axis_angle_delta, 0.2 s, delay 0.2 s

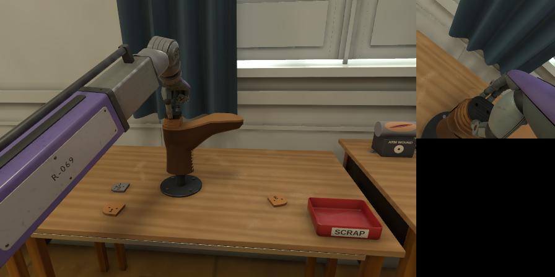R 712 -106 273, 3 2 -100, 100 6 4, 40, tips 16 17 122, 24 72 123, 6 72 123, -8 28 64, -17 31 56. Camera -115 -392 513, 91 19 -36, 19 -98 -2

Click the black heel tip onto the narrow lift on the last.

position: -0.1 0.0 -1.4; rotation: 0.30 0.95 0.04 0.5; gripper: 2.5; thumb: 0.2 3.2 -1.0; index: -0.2 -1.8 -0.4; middle: 0.0 -1.6 -0.5; ring: 0.0 0.0 -0.1; little: 0.1 0.0 0.1
